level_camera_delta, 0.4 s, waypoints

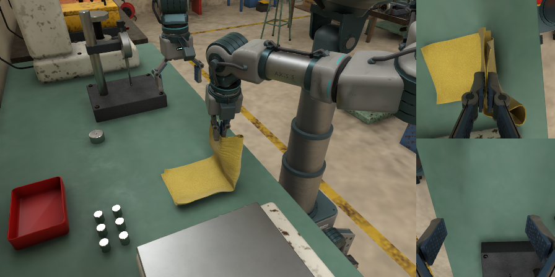R -81 370 741, 0 100 0, -91 0 -42, 96. L 23 426 596, -6 98 20, 99 3 17, 3. Base. Camera 560, -1 60 80, 100 1 0

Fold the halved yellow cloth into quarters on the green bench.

R500500500 L483506493511502475497
